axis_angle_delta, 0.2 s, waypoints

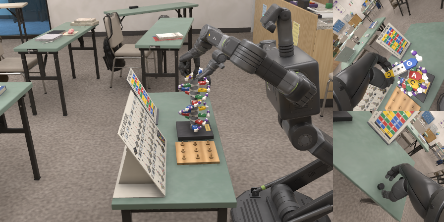R 387 -440 60, -1 0 -100, 98 21 -1, 38, tips 15 20 124, 24 73 125, 6 73 125, -10 40 66, -21 39 59. L 480 -3 308, -1 -3 -100, -87 50 0, 21, tips 15 -28 124, 24 -63 126, 6 -64 125, -10 -43 56, -22 -42 51. Base. Camera 553 1537 821, 2 -91 -41, -100 -1 -3

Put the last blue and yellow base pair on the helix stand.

right position: 0.0 0.0 0.0; gripper: 3.8; thumb: 0.0 0.0 0.0; index: 0.0 0.0 0.0; middle: 0.0 0.0 0.0; ring: 0.0 0.0 0.0; little: 0.1 0.0 -0.1
left position: 0.0 0.0 -0.4; rotation: -0.36 -0.31 -0.88 0.5; gripper: 0.7; thumb: 0.4 -2.2 -0.7; index: -0.2 1.3 -0.4; middle: -0.1 0.9 -0.4; ring: 0.0 0.0 0.0; little: 0.1 0.1 0.0
base: 0.0 0.0 0.0
